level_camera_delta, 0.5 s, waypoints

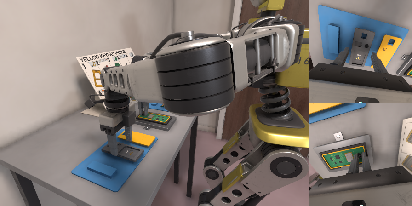R -54 331 681, 0 100 0, -90 0 43, 11. L -108 325 447, 0 100 0, 43 0 90, 66. Base. Camera 362, -1 39 92, 100 2 0

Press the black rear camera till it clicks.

R500494500500500500515 L500500500 B500500500
